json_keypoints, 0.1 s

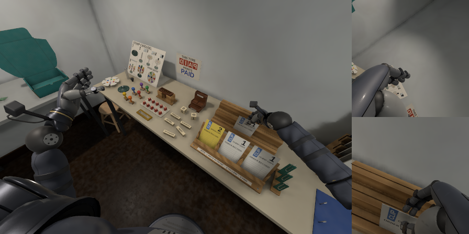R 678 -228 148, 21 29 -93, 91 -40 9, 14, tips 15 32 125, 24 61 125, 7 62 126, -10 40 66, -22 39 59. L 431 405 438, 83 -53 16, -51 -85 -13, 96, tips 15 12 123, 21 -106 124, 4 -106 125, -13 -107 122, -28 -104 102. Camera 126 22 682, 65 19 -74, 28 -96 0
{"right": {"points": [651.9, -262.1, 260.2, 662.1, -220.8, 146.7, 693.3, -234.4, 149.7], "thumb": [15.0, 32.4, 124.5], "index": [23.6, 61.4, 125.5], "middle": [6.6, 61.6, 125.6], "ring": [-9.6, 40.3, 65.5], "little": [-21.7, 39.4, 59.1]}, "left": {"points": [330.5, 467.7, 418.5, 401.1, 355.3, 430.5, 460.3, 453.9, 445.7], "thumb": [15.0, 12.0, 123.1], "index": [21.1, -105.6, 124.2], "middle": [4.0, -106.2, 125.3], "ring": [-12.6, -106.9, 121.5], "little": [-28.2, -104.4, 102.2]}}

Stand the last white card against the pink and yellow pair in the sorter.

{"right": {"points": [651.9, -262.0, 260.3, 665.1, -221.9, 147.1, 690.5, -233.0, 149.5], "thumb": [15.0, 38.4, 124.5], "index": [23.6, 56.4, 125.5], "middle": [6.6, 55.6, 125.6], "ring": [-9.7, 40.5, 65.2], "little": [-21.5, 39.4, 59.1]}, "left": {"points": [330.4, 467.6, 418.5, 400.9, 355.2, 430.5, 460.1, 453.8, 445.7]}}
